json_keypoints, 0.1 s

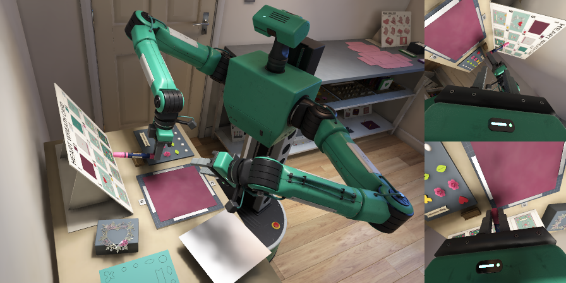R 570 -58 959, 17 -3 -98, 46 89 5, 15. L 586 161 1080, 13 -87 -47, 56 -33 76, 38. Base. Camera 1056 575 1666, -61 -50 -62, -71 69 14
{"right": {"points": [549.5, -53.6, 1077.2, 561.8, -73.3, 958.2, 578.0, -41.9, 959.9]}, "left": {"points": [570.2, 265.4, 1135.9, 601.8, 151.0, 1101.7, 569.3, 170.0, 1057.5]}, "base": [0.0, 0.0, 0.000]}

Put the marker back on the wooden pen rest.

{"right": {"points": [558.7, -63.9, 1072.1, 568.3, -74.1, 952.5, 581.9, -59.5, 954.1]}, "left": {"points": [569.7, 265.5, 1135.6, 601.6, 151.2, 1101.5, 569.1, 170.1, 1057.2]}}
